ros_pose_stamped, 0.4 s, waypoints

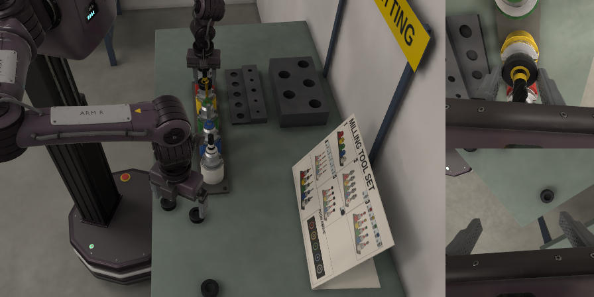R 454 -359 310, -1 0 -100, 98 -20 -1, 110. L 342 223 162, 0 0 -100, -98 -20 0, 49. Base. Camera 692 -855 1174, -16 61 -78, 97 25 -1
right_pose: {position: {x: 0.4536, y: -0.3594, z: 0.3104}, orientation: {x: -0.775, y: -0.632, z: 0.004, w: 0.003}}
right_gripper: {position: 0.1100}
left_pose: {position: {x: 0.3415, y: 0.2230, z: 0.1624}, orientation: {x: 0.775, y: -0.632, z: 0.000, w: 0.001}}
left_gripper: {position: 0.0492}
base: {forward: 0.0000, left: 0.0000, turn_left: 0.000}

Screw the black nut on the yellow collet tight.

right_pose: {position: {x: 0.4535, y: -0.3591, z: 0.3110}, orientation: {x: -0.776, y: -0.631, z: 0.004, w: 0.001}}
left_pose: {position: {x: 0.3411, y: 0.2242, z: 0.1637}, orientation: {x: 0.452, y: -0.892, z: -0.001, w: 0.001}}
left_gripper: {position: 0.0647}
base: {forward: -0.0001, left: 0.0004, turn_left: 0.000}
